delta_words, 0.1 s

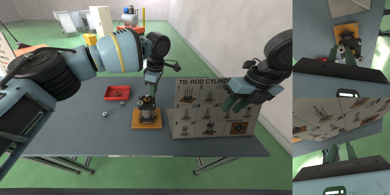R 311 284 225, -1 100 1, 100 1 -9, 30. L 36 316 359, 0 100 0, -37 0 -93, 25. Base. Head 0 45. Camera 504, 0 71 71, 100 0 0

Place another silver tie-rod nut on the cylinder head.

R right 0 tipaway 0 L down 4 ccw 7 close 8 B500500500
